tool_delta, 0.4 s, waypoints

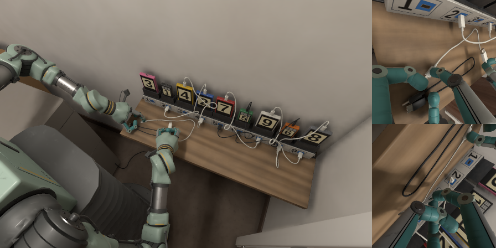R -113 857 431, 1 57 82, 0 -82 57, 12, tips 0 28 99, 7 1 141, -7 2 141. L -245 887 507, 68 73 4, 73 -68 5, 10, tips 0 0 147, 16 -10 108, -17 -10 109. Base. Camera 1705, -4 88 48, 100 5 0

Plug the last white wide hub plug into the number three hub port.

R474509520496473522501t500500500i485498491m515500492 L500500500500500500501t500499499i500500501m500500500
